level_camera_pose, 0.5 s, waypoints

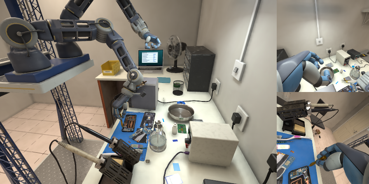R -113 415 552, 0 99 -11, -85 -6 -53, 1, tips 13 33 103, 20 46 105, 4 48 105, -9 32 49. L 71 128 787, -14 71 -69, -98 0 20, 14, tips 14 -21 91, 14 -58 92, 5 -36 62, -9 -34 55. Camera 516, -3 45 89, 100 6 0
R472604388500599489415494447001t500500500i500500500m500500500r500500500 L518532447486571431402500520014t500500500i500500500m500500500r500500500

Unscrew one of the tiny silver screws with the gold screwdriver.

R472604388509599493494494400000t501515494i498493497m501490495 Li501500500r500500499
